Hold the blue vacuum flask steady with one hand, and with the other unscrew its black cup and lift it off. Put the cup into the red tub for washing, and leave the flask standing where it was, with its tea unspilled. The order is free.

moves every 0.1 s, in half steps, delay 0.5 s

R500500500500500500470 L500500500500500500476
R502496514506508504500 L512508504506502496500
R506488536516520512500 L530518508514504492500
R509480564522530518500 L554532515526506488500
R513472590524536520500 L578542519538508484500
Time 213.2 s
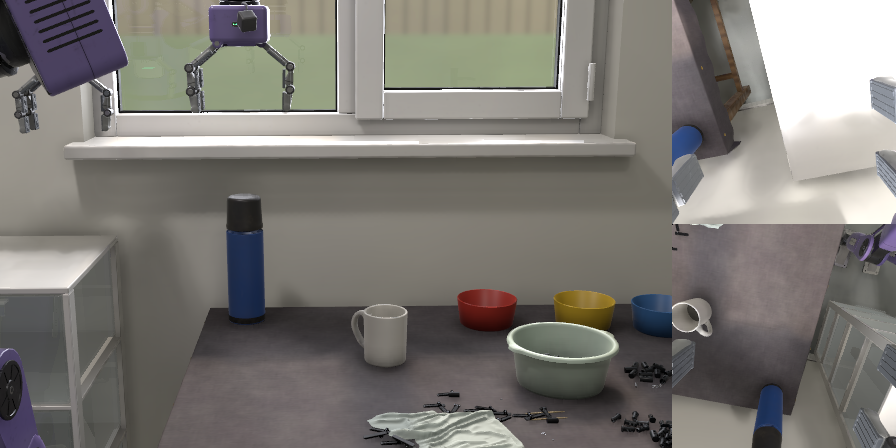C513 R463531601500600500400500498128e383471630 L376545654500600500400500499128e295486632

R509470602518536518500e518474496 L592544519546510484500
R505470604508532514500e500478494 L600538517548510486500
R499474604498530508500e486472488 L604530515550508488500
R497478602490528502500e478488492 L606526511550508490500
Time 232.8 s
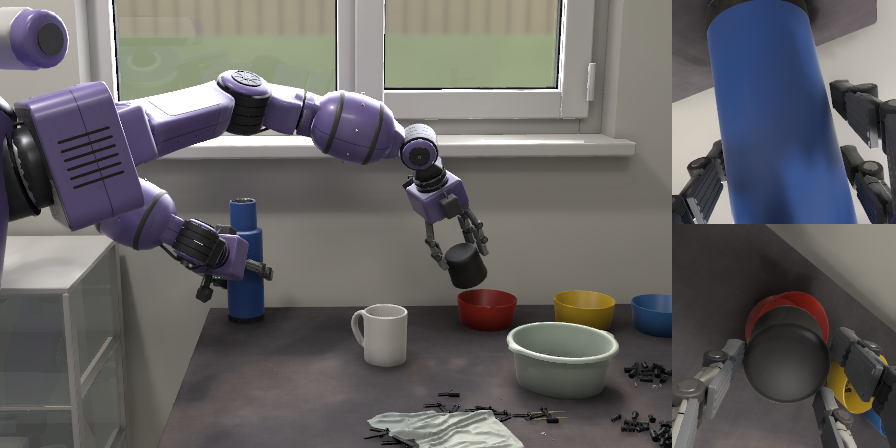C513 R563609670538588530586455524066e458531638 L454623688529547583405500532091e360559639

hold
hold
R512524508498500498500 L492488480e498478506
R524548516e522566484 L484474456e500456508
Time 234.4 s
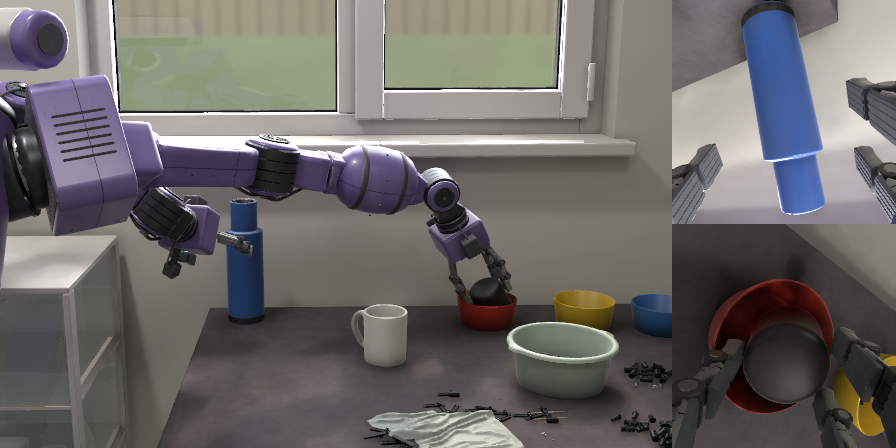C513 R575627675542586529586452518066e471558628 L444602660529547583406501533104e358536641

hold
hold
hold
hold
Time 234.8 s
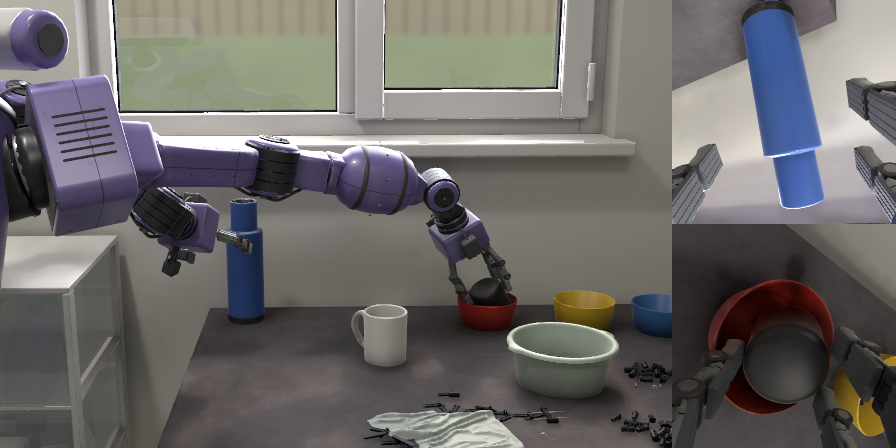C513 R575627675542586529586452518066e471558628 L444602659529547583405500532104e358535641

R498498500
R492484494
R482466488
R472444482
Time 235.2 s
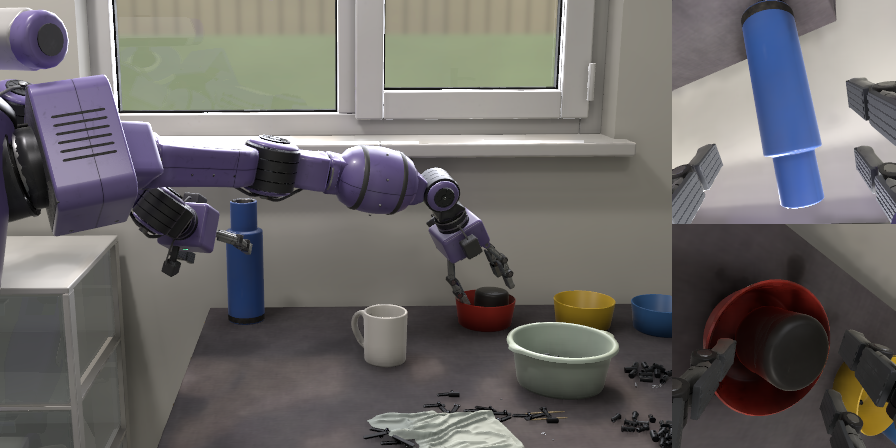C513 R575627675542586529586452518079e471558628 L444602659529547583405500532104e358535641

R464428478500500500536
R460420474
R460422474
R470436478
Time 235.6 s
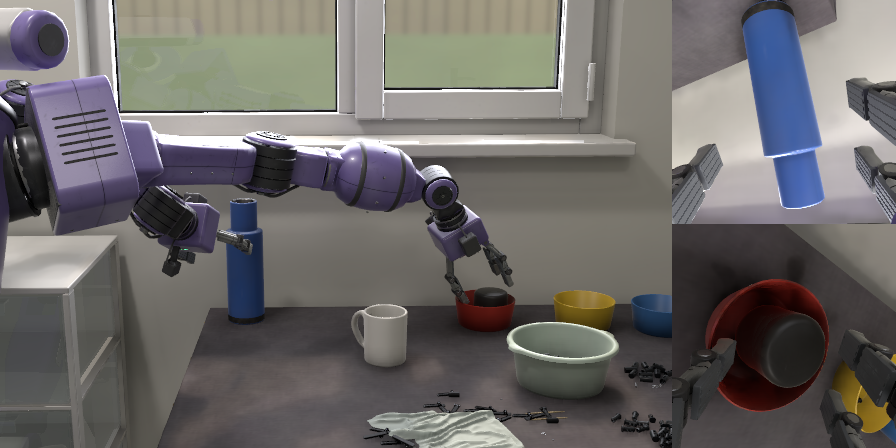C513 R574625674542586529586452518079e470556630 L444602659529547583405500532104e358535641

R480456484
R490478492
hold
hold
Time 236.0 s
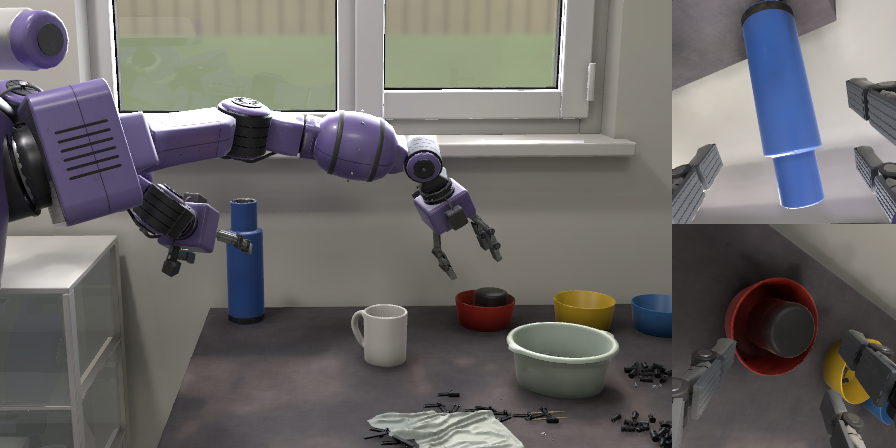C513 R566609669542585530585451518079e459543639 L444602659529547584405500532104e358535641

hold
hold
hold
hold
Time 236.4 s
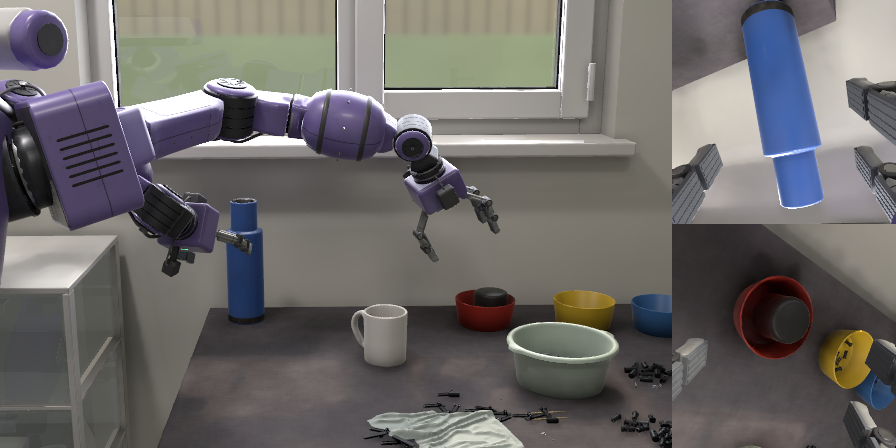C513 R562601666542586530586451518115e453534642 L444602659529547584405500532104e358535641

hold
hold
hold
hold
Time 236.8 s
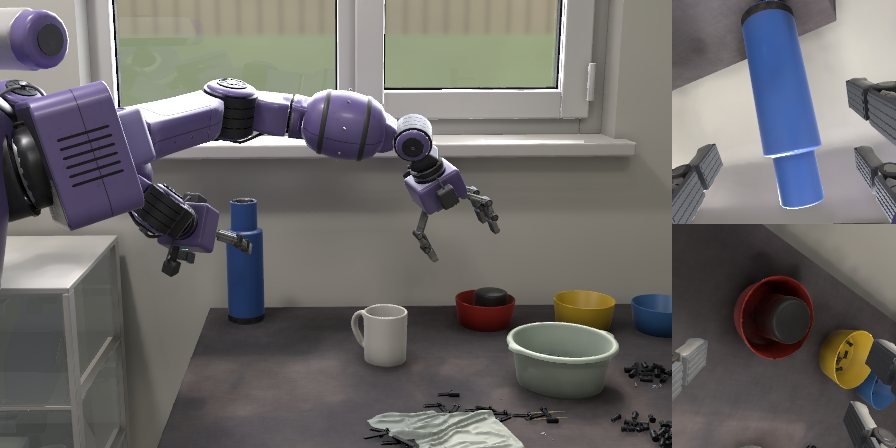C513 R562601666542586530586452518115e453534642 L444602659529547583405500532104e358535641

hold
hold
hold
hold
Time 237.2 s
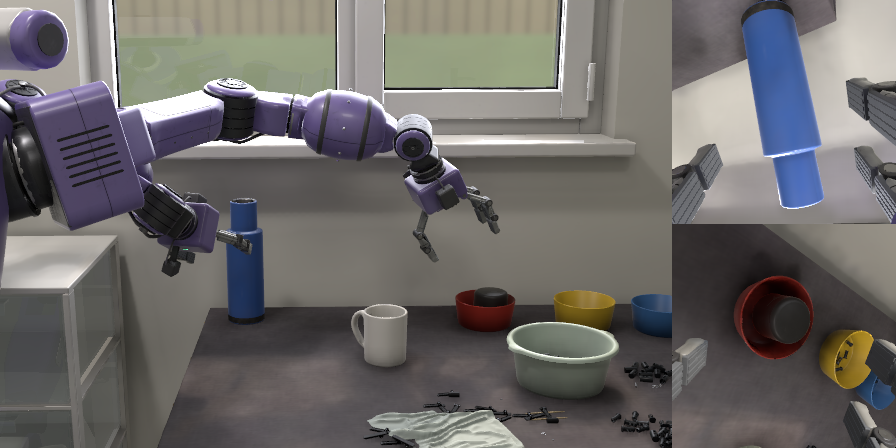C513 R562601666542586530586452518115e453534642 L444602659529547583405500532104e358535641

done
